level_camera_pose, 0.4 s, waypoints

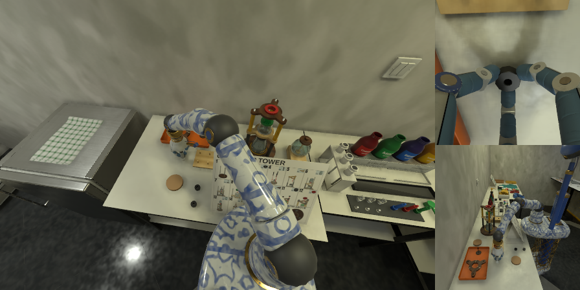R -194 756 496, 0 100 0, -64 0 -77, 22, tips 0 -18 146, 17 10 146, -16 10 146. Base. Head 8 53. Camera 775, 0 80 60, 100 0 0
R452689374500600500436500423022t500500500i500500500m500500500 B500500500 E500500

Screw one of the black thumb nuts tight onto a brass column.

R452687374500600500435500424007t500517491i479487487m520487487 B500499500
